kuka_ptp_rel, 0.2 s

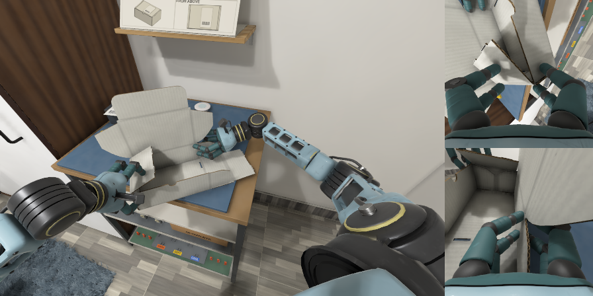R joints 28 50 -25 79 124 -65 -1, 556 -227 65, 33 90 -30, 94 -28 18, 0, tips 19 2 127, 19 14 129, -19 8 129, -19 -4 129. L joints 59 35 -66 119 45 -69 35, 494 -10 95, 52 -47 -71, -52 48 -70, 58, tips 18 40 130, 19 -35 124, -19 -32 125, -19 32 125. Torso joints 601. Base. Head -33 43. Camera 120 -44 506, 61 -40 -68, -54 -84 0

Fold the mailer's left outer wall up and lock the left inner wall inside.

L: PTP_REL {A1 0.69, A2 -0.41, A3 -0.05, A4 -2.27, A5 4.49, A6 1.33, A7 -5.59}
L: GRIP(52.7)
